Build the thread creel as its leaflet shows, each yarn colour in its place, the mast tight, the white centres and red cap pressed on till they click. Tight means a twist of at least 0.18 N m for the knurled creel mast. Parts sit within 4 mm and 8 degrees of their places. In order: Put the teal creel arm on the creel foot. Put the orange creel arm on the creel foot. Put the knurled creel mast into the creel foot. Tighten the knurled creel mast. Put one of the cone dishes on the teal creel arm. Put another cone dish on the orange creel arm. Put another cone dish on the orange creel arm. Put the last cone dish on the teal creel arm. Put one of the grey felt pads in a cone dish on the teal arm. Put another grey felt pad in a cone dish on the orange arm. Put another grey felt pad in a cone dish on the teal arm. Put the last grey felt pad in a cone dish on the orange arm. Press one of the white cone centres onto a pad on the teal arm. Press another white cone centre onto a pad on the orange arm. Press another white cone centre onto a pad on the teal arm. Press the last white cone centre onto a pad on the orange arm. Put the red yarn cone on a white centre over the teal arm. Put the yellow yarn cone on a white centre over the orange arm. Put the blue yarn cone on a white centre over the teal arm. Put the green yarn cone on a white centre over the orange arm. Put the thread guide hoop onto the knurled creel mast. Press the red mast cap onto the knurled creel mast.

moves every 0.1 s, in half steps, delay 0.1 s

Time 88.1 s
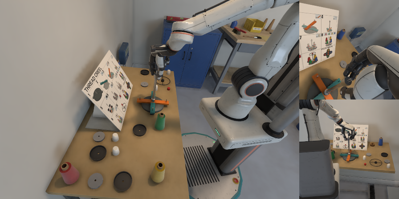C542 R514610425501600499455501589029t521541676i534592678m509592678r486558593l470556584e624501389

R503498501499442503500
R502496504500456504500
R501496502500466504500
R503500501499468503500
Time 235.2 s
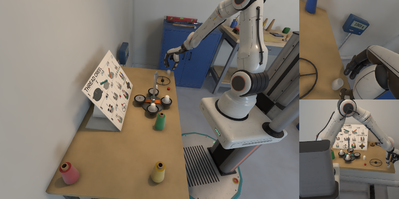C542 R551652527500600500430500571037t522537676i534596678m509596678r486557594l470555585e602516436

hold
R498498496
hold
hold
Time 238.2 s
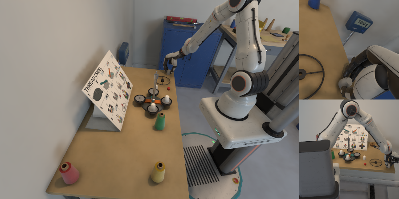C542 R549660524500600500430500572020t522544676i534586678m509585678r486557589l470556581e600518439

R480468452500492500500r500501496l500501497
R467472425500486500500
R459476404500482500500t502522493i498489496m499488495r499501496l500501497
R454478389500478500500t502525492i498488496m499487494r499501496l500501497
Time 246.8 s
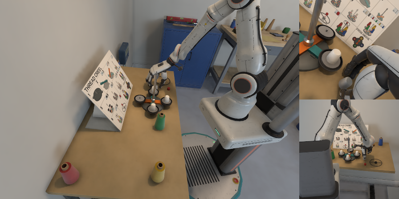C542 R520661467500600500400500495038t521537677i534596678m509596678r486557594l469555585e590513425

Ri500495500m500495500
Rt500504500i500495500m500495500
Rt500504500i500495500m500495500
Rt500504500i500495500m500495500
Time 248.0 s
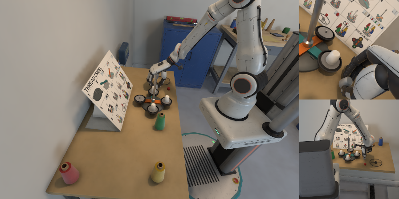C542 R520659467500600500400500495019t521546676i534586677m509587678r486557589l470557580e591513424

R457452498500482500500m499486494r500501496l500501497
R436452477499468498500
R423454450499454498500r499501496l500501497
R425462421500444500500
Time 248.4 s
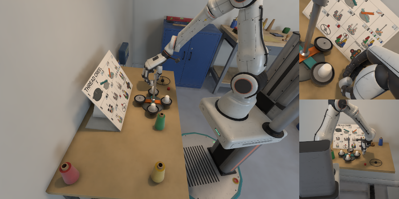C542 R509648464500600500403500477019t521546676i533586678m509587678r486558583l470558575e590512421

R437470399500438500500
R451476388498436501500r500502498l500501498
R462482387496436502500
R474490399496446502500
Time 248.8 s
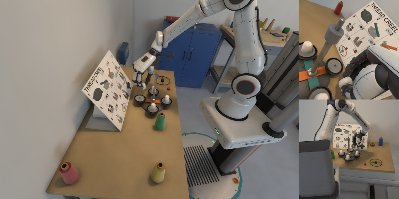C542 R496642442500600501424501436019t521546676i533586678m509587678r486560580l469560573e583513417

R486498418496458500500
R494512450496474500500
R497522475496488500500
R500516491496496502500
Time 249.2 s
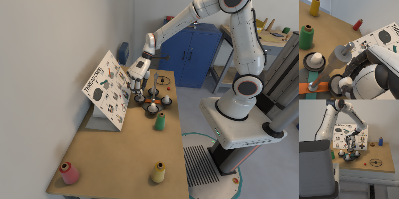C542 R492643427500600501444501417019t521546676i533586678m509587678r486560580l469560572e577515414

hold
hold
hold
hold
hold
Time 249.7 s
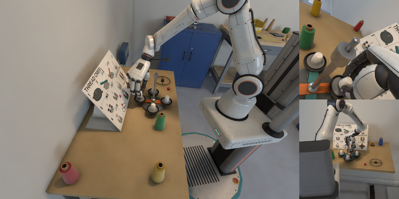C542 R492645427500600499445499417019t521546676i533586678m509587678r486560580l469560572e575516415

R504498498
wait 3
R503500501
R503506501497500499500
R503510501
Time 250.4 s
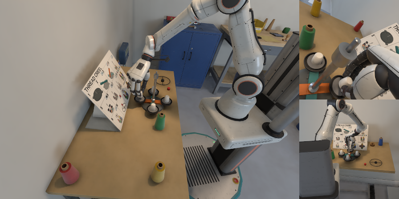C542 R492645426500600499445499417019t521546676i533586678m509587678r486560580l469560572e576516415

R501510502498500501500
R503508501
R502508499
R502508499
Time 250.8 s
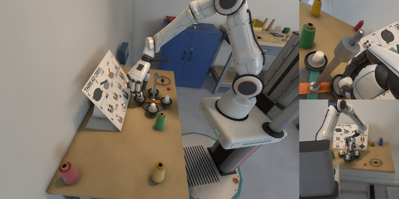C542 R493647427500600498445498417019t521546676i533586678m509587678r486560580l469560572e574517416

R502510499
R502506499
R502502499
hold
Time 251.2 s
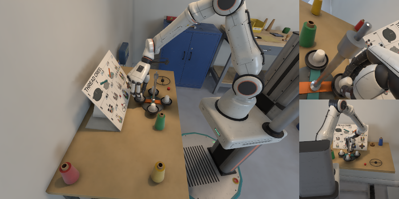C542 R493649427500600498445498417019t521546676i533586678m509587678r486560580l469560572e573518417

hold
R502508499t502527491r499501499
R502518499
R502522499
R502524499t503528490i498486495
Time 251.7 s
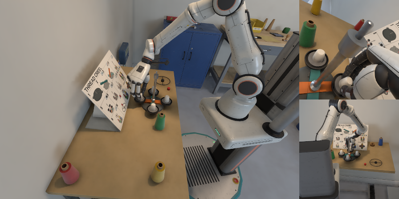C542 R492650427499600498445498417019t521546676i533586678m509586677r485561579l469560572e573518417

R502524499
R502522499
R502514499
R502504499
R502498499
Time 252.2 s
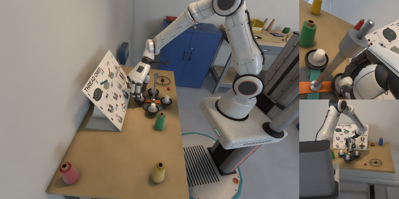C542 R492650427499600498445498417019t521546676i534586678m509586677r485561579l469560572e573518417

R502494499
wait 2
Rt501515496i499493498m500493497
R502496499t500501500i500499500m500499500
R502498499t500499500i500501500m500501500
Rt500499500i500502500m500502500
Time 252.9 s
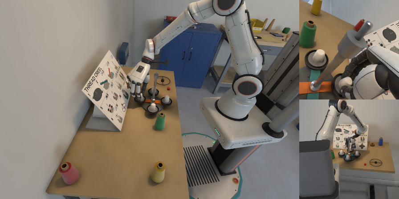C542 R492649427500600498445498417022t521543676i534587678m509588678r485561579l469560572e573518417

Rt500499500i500502500m500502500
R503498501t500498500i500503500m500503500
R502496499t500491500i500509500m500509500r500498505l501498504
R502492499t500486500i499514500m500513500l500498504
R502482499t500490500r500498510l501497508
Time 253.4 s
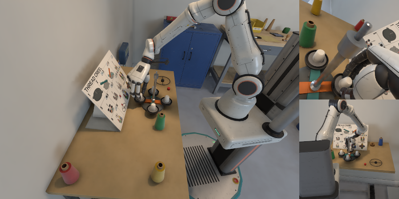C542 R492649427500600498445498417036t521537676i534594678m509595678r486559582l469558574e573518417

R501470497r500499507l500499505
R498462490501498502500r500500505l500501504
R493460475501494502500r500500503l501500502
R481462447501490502500r500500503l501500502
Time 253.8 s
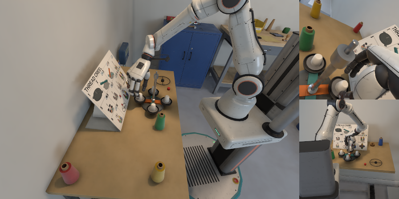C542 R492642425499600498446498416051t521530676i533603678m509603678r486558590l469557581e576516415

R468466418502484504500
R457472399504480505500r500499502l500499502
R453478392503480505500
R452484390501480506500
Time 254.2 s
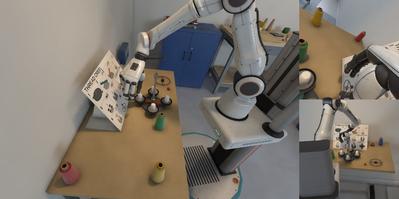C542 R484636407497600501457499410052t521530676i533603678m509603678r486557593l469556583e576514408

R452486390501482506500l501499501
R449486387501482506500
R446486391501482506500l501500501
R443488390500482509500
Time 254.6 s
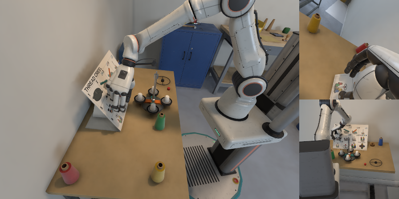C542 R472633383493600502470500405052t521530676i533603678m509603678r486557594l470555584e570515399

R442488390500482509500
R441490393499482507500
R440490396499482507500
R438490397498484510500
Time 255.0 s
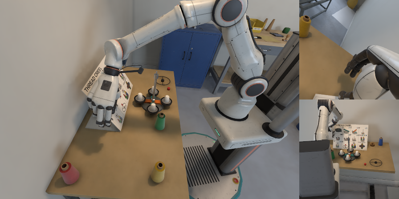C542 R459631359489599502484500401052t521530676i533603678m509603678r486557594l470555585e561521391

R437490395498486510500
R436494393499490507500
R438496397499494507500
R440500396497496508500
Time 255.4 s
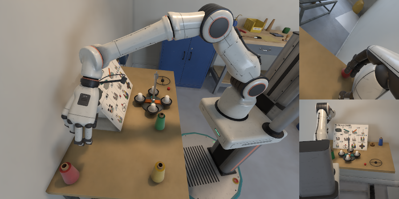C542 R445629335485599502493501400052t521530676i533603678m509603678r486557594l470555585e551532382

R443502399498498510500
R452510412
R461516428497500508500
R474522455497502508500
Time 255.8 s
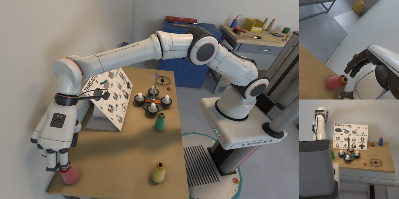C542 R433631314482598502495501400052t521530676i533603678m509603678r486557594l470555585e541547372

R486522476498502505500
R494512492
R496504502
hold
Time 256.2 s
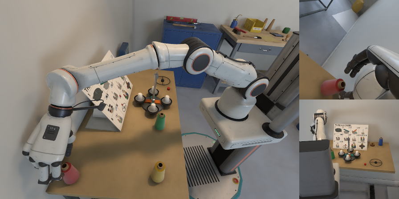C542 R430635308480598502494501400052t521530676i533603678m509603678r486557594l470555585e539554368

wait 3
R502498504
hold
R502498504
R502498504
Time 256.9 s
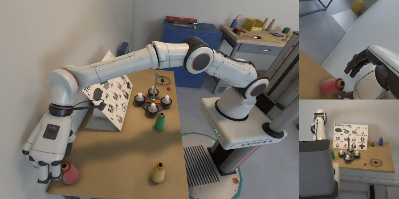C542 R430635309480598501494500400052t521530676i533603678m509603678r486557594l470555585e539554368

hold
hold
R503514501
R504530503
R504542503
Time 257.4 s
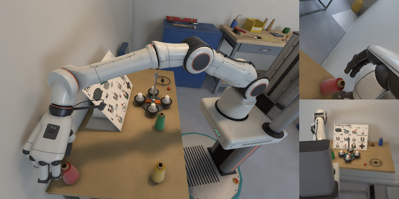C542 R430635309480598501494500400052t521530676i533603678m509603678r486557594l470555585e539554368

R501540502
R501536502
R501526502499500503500
R503512501
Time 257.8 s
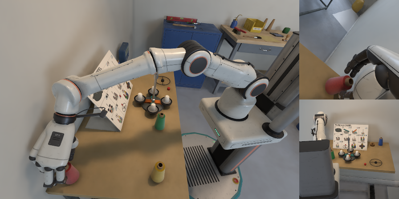C542 R430645309480598501494500400052t521530676i533603678m509603678r486557594l470555585e537557368

hold
R501498502
hold
Rt500502500i500497500m500497500
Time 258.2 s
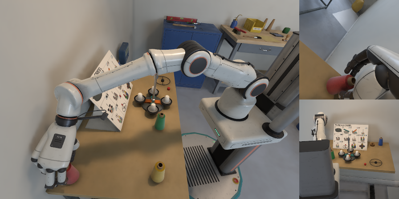C542 R430647309479598501494500400052t521530676i533603678m509603678r486557594l470555585e537557368

Rt500505500i500495500m500494500
Ri500495500
Rt500504500i500495500m500494500
Rt500503500i500495500m500494500
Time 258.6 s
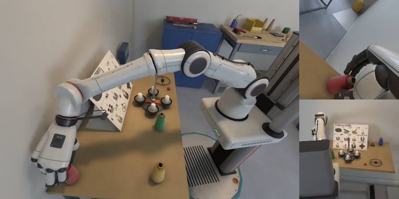C542 R430647309479598501494500400043t521534676i533598678m509598678r486557594l470555585e537557368

Rt500503500i500495500m500494500
Rt500499500i500499500m500499500
Rt500507498i500498499m500498498r500500498l500500498
Rt501514497i499495498m499495497r500500496l501500496
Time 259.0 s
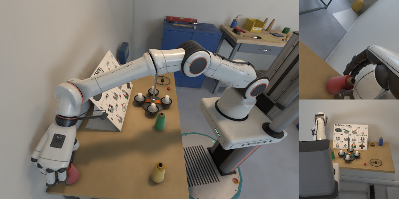C542 R430647309479598501494500400038t521534677i534595678m509593679r486557594l470556585e537557368

Rt501518496i499492498m499492497r500500496
R503494501r500500496l501501496
R504482503i499491498m500492497r500500496l501501496
R505470506r500501496
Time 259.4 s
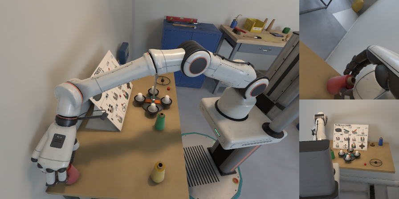C542 R430647309479598501494500400035t521537676i534594678m508593678r486557589l470556580e537557368

R513464523500496500500r500501496l500501497
R527464543500494500500r500501496l500501497
R541466569500492500500
R557466588499492498500m500492498r500501497l500501497
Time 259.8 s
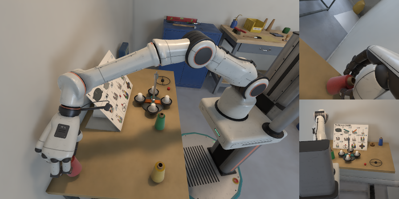C542 R434640316478598500497500400035t521537676i534594678m509593677r486557584l470558575e540550371

R569470600501494497500
R576474599501498497500r499502498l500501498
R581476597501506497500
R586478597500512496500
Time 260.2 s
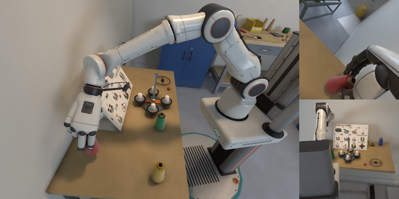C542 R446634334477597499500499400035t521537676i534594678m509593678r486559581l469559573e551531381

R589478595502514495500r500502498
R588480593502518495500
R589480591503522496500
R589480591503524496500
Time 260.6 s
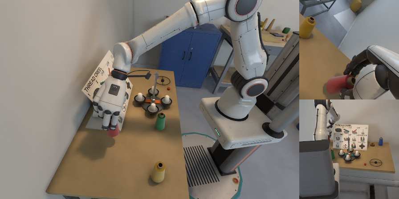C542 R465630354478597501489499401035t521537676i534594678m509593678r486561580l469559572e568516389

R589480591503526496500
R589482591501528497500
R588480589501530497500
R589480591503530496500
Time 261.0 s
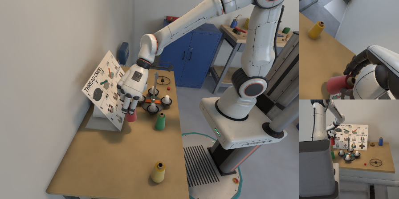C542 R486625377478597506467498406035t521537676i534594678m509593678r486561579l469559572e589506393

R588480589503532496500
R585482586502532495500
R575490575502528495500
R563498563503524496500
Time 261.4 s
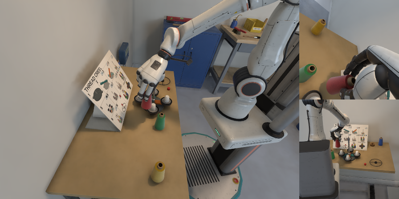C542 R505621396481598510446498416035t521537676i534594678m509593678r486561579l469559572e611501392

R542510542503518496500
R525518524503510496500
R510514511
hold
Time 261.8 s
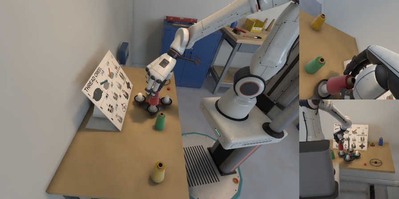C542 R513623404483598512437498423035t521537676i534594678m509593678r486561579l469559572e619501389

R501498502
R501498502502500499500
R500500500
R500504500502502499500
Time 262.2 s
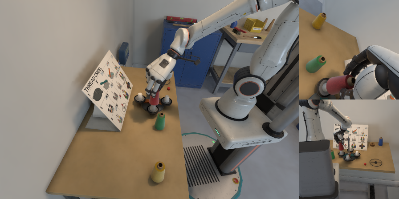C542 R513623404483598513437500423035t521537676i534594678m509593678r486561579l469559572e618501389

R498510501
R500516500
R500520500
R500522500
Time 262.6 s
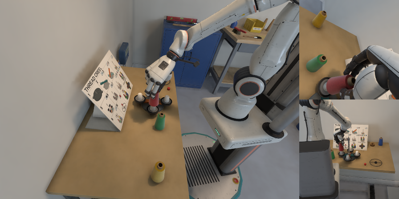C542 R513626404484598514436500423035t521537676i534594678m509593678r486561579l469559572e617501390

R500520500
R502520499
R503522501
R503522501
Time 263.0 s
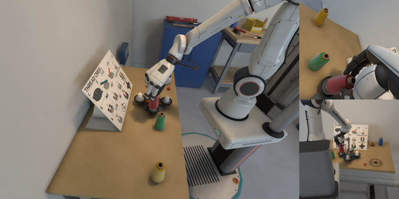C542 R513630404484598514436500423035t521537676i534594678m509593678r486561579l469559572e614501391

R500518500
R500512500
hold
hold
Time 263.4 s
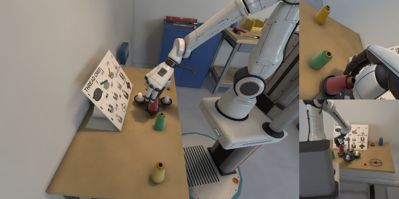C542 R513635404484598514436500423035t521537676i534594678m509593678r486561579l469559572e610501393

hold
hold
hold
R499498498
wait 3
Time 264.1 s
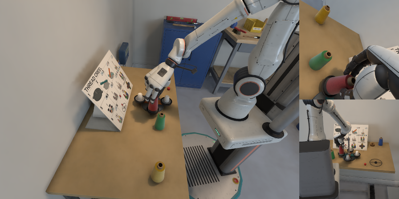C542 R513635404484598514436500423035t521537676i534594678m509593678r486561579l469559572e611501393

R502500499t501508498i499496499m500496498
R502502499t499500500i500499500m500499500
Rt500499500i500501500m500501500
R500500500t500499500i500502500m500502500
Rt500499500i500503500m500503500
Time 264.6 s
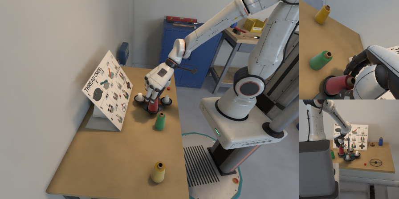C542 R513635404484598514436500423039t521534676i534596678m509594678r486561579l469559572e610502393

R500498500t500498500i500503500m500503500
R500496500t500494500i500506500m500508500r500498505l500500503
R502492499t500495500l500498504
R502484499t500498500i500504500r500496506l501497508
R502474499r500498508l501498507
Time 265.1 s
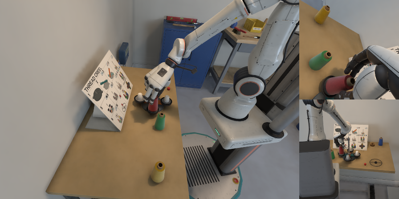C542 R513635404484598514436500423048t521531676i534601678m509600678r486559582l469559574e611501392

R501466502
R501464497r500501505l500500502
R499464485499506498500r500500503l500500502
R500468467499512498500r500500503
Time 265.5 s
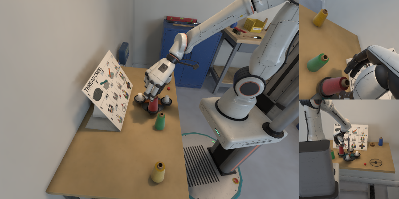C542 R513628404484598514436500423052t521530676i534603678m509603678r486557591l469556582e616501390

R500472440498520496500l501500502
R499476419496528495500l501499501
R499482414495526498500
R502488420495522498500
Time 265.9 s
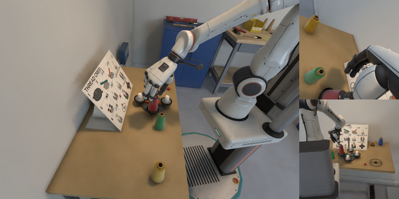C542 R513622391489598515425501434052t521530676i534603678m509603678r486557594l470556584e626502387

R502492424495520498500
R501492427494518501500
R502496428493514499500
R503498432495512498500
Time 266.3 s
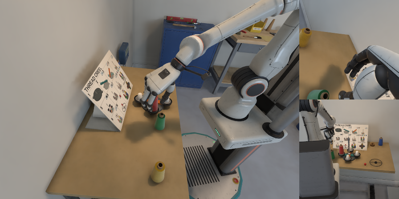C542 R513620374493599513416501446051t521530676i534603678m509603678r486557594l470555584e632502390

R502500435495512498500
R502502435493512499500
R502504435493512499500
R503504437493512499500
